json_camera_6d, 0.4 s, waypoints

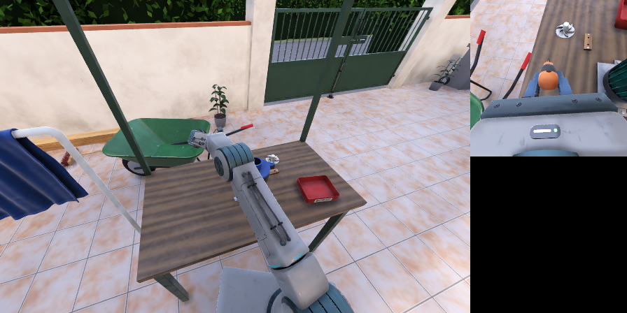R -34 -31 948, 63 22 74, 53 58 -62, 32. Base. Head 7 42. Camera 750, 0 -74 -67
{"arm": {"position": [-0.034, -0.031, 0.948], "rotation": [0.569, -0.782, -0.252, 0.526, 0.583, -0.620], "gripper": 0.032}, "base": [0.000, 0.000, 0.000], "head": [0.119, 0.738]}

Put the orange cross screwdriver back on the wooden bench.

{"arm": {"position": [-0.054, 0.020, 0.983], "rotation": [0.563, -0.786, -0.257, 0.529, 0.581, -0.619], "gripper": 0.029}, "base": [0.000, 0.000, 0.000], "head": [0.116, 0.738]}
